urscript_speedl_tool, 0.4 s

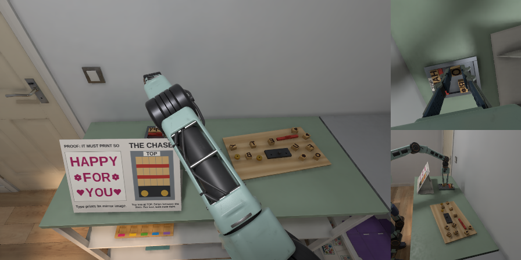R -138 665 648, 7 100 1, 1 1 -100, 29. Base. Camera 1567, 0 71 71, 100 0 0

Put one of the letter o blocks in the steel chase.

speedl(in_tool([-0.095, 0.012, 0.050, 0.01, -0.01, 0.07]), a=5)
rq_move(214)
set_base([0.000, 0.000, 0.000])
